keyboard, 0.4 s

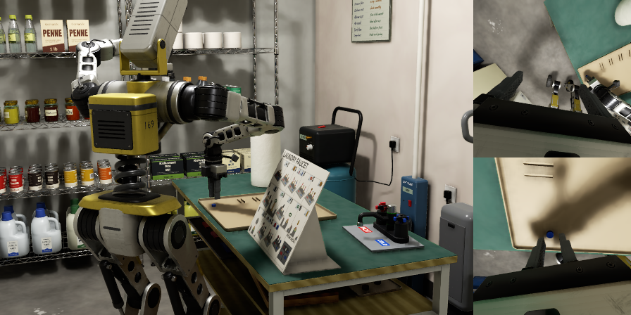R -93 532 2010, 0 100 0, 56 0 -83, 28. L -312 172 2227, 0 100 0, 91 0 -41, 110. Base. Camera 581, 0 19 98, 100 2 0

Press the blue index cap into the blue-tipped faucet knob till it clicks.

R> a3 f12 w2
